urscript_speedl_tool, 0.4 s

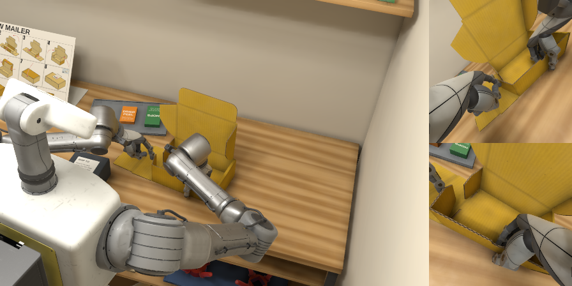R -8 1294 1206, -23 94 -26, 46 34 82, 13, tips 15 31 135, 23 60 132, 6 61 130, -11 62 129. L -191 1244 1271, 2 99 -17, -63 -12 -77, 0, tips 27 -85 102, 30 -117 131, 6 -44 71, -11 -41 63. Base. Camera 2111, 4 67 74, 100 -6 0

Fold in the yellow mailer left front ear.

speedl(in_tool([-0.001, 0.001, 0.000, 0.00, 0.00, 0.00]), a=5) # right
rq_move(203) # right
set_thumb([0.000, 0.000, 0.000]) # right
set_index([0.000, 0.000, 0.000]) # right
set_middle([0.000, 0.000, 0.000]) # right
set_ring([0.000, 0.000, 0.000]) # right
speedl(in_tool([0.138, -0.011, -0.011, -0.32, -0.17, -0.17]), a=5) # left
rq_move(255) # left
set_thumb([0.000, 0.000, 0.000]) # left
set_index([0.000, 0.000, 0.000]) # left
set_middle([0.000, 0.000, 0.000]) # left
set_ring([0.000, 0.000, 0.000]) # left
set_base([0.000, 0.000, 0.000])
